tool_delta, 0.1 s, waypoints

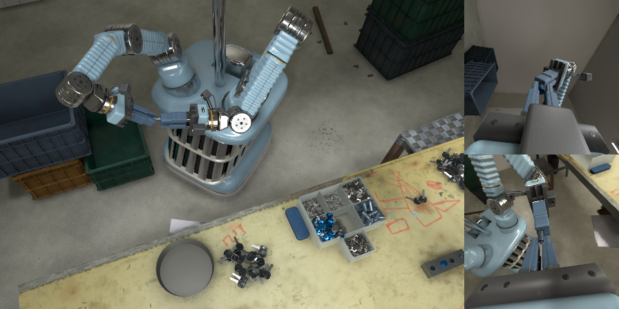R -227 900 679, 73 68 11, 15 -1 -99, 10. L -185 908 679, -97 -17 -16, 17 -98 3, 15. Camera 1028, 1 85 53, 100 -1 0

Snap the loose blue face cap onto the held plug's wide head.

R504500507500501500495 L500500509500500500492
